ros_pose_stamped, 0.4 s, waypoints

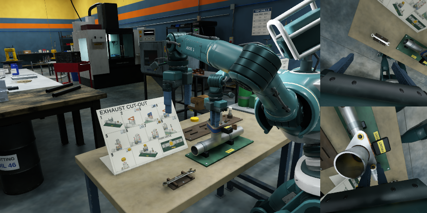R 368 27 153, -1 1 -100, -92 38 1, 18. L 352 371 335, 0 0 -100, 0 -100 0, 110. Base. Camera -59 1002 554, 59 -76 -28, -80 -60 -4
right_pose: {position: {x: 0.3683, y: 0.0271, z: 0.1532}, orientation: {x: 0.557, y: -0.831, z: -0.004, w: 0.001}}
right_gripper: {position: 0.0175}
left_pose: {position: {x: 0.3517, y: 0.3706, z: 0.3354}, orientation: {x: -1.000, y: -0.001, z: 0.000, w: 0.000}}
left_gripper: {position: 0.1100}
base: {forward: 0.0000, left: 0.0000, turn_left: 0.000}

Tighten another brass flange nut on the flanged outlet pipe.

right_pose: {position: {x: 0.3650, y: 0.0272, z: 0.1533}, orientation: {x: 0.847, y: -0.532, z: -0.004, w: 0.000}}
left_pose: {position: {x: 0.3517, y: 0.3705, z: 0.3354}, orientation: {x: -1.000, y: -0.001, z: 0.000, w: 0.000}}
base: {forward: 0.0001, left: 0.0000, turn_left: 0.000}
